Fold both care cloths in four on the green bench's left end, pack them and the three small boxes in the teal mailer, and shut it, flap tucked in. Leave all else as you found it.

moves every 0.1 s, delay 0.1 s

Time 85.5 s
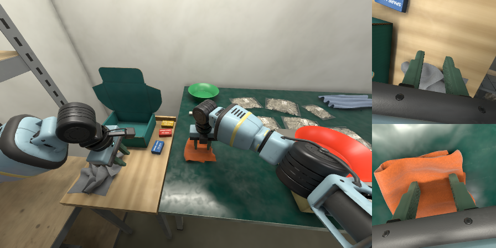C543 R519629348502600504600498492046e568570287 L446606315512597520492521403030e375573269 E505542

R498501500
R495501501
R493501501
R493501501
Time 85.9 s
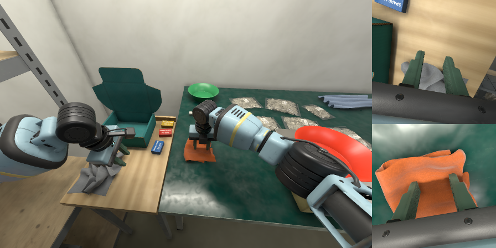C543 R517629348501600503600499492046e567570287 L446606315512597520492521403030e375573269 E505542

R493501501
R492500501
R492501501
R493501501
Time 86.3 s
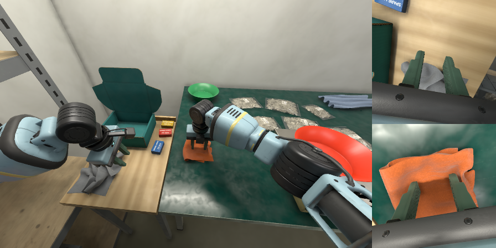C543 R514629348501600503600499492046e564570287 L446606315512597520492521403030e375573269 E505542

R493500501
R494501501
R496501500
hold
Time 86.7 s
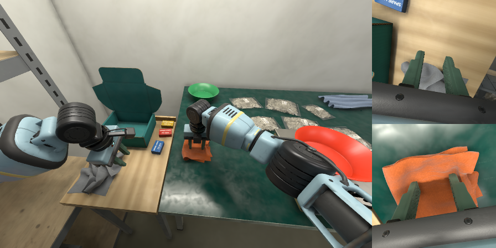C543 R512629349501600504600499492046e561570288 L446606315512597520492521403030e375573269 E505542

hold
hold
R500496500 L500500501499501500500
R500490500 L500501502
R500482500 L500502503499502501500
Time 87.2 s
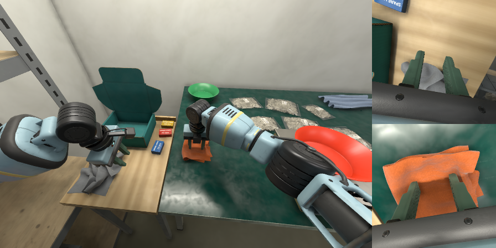C543 R512628348501600504600499492046e562569288 L446606316512597519491520402030e375573269 E505542

R500479499500499500500 L500503503499503501500
R500481498500496500500 L500503504498504501500
R499486496500492501496 L500504506498504501500
R498491495501487501500 L500504506498504501500
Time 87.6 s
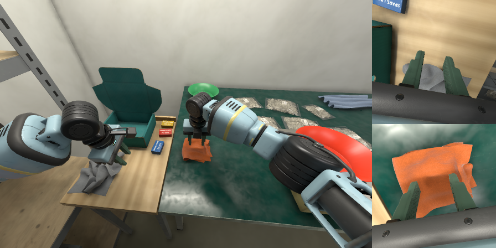C543 R512620348501600504600500495046e563566288 L446607317512598517487518402030e376574270 E505542

R496494494501483501500 L500504506497505501497
R494496492501481501500e507497500 L499504507497505501500
R492496490501481501496 L499504507498505501500
R489496488502481501500 L500504506498505501500
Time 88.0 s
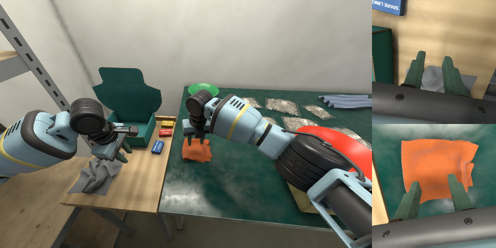C543 R510617344498600505597501522038e567565288 L446609321511599511479513403027e379574273 E505542

R488497487502482501497 L500504506497504501500
R486497486501482501500 L500504506497504502500
R484498484501481501500 L500504506498505502500
R482498482501481501500 L499504507498505501500
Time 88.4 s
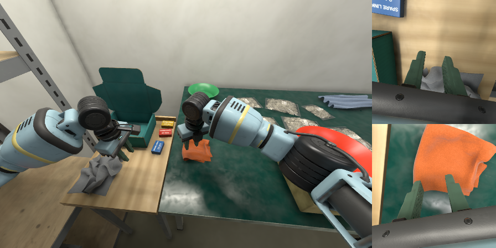C543 R505616339495600507589501546035e569566288 L446611323510599507473509404027e381574275 E505542

R480498481501481501495 L499505507498504501500
R478499479501481501500 L500505506498504501500
R477499478501482501500e494499501 L500504506498505501500
R476499477501482501500 L500504506497505501500
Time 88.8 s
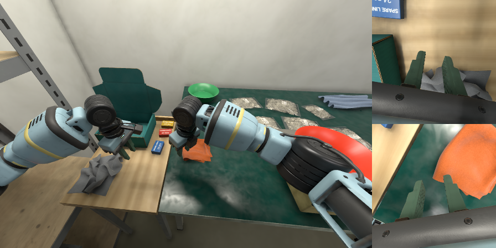C543 R495615330491599507569501572030e566567288 L446613326508600502465505406027e384575277 E505542

R476499477501483501497 L500504506497504501500
R478500479501485500500 L500503505498504501500
R482500483501488500500 L500503504499503501500
R486500487501491501500 L500502503499502501500
